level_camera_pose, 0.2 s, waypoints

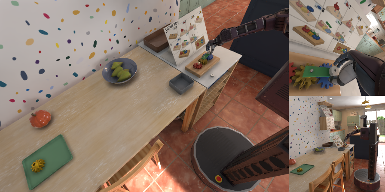R 405 708 884, -1 100 0, -16 0 99, 33, tips 13 17 105, 20 62 105, 5 62 105, -8 34 55, -18 32 50. Base. Camera 809, -9 81 59, 99 11 0
R601677471499600500484500599033t500500500i500500500m500500500r500500500l500500500 B500500500

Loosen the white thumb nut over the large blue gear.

R601677471500600500535501594033t501500500i500501500l500500499
